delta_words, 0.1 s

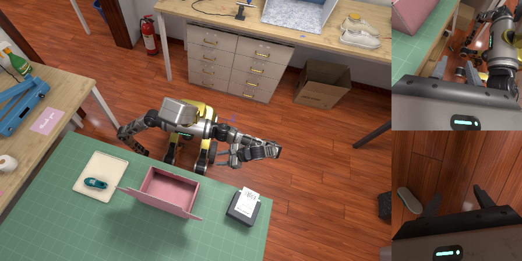R -482 1800 642, -37 93 -7, -17 0 99, 76. L 116 1022 392, -75 65 11, 14 0 99, 44. Base. Camera 1917, 0 88 48, 100 0 0

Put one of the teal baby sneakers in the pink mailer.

R near 1 L right 0 tipaway 0 B504500524
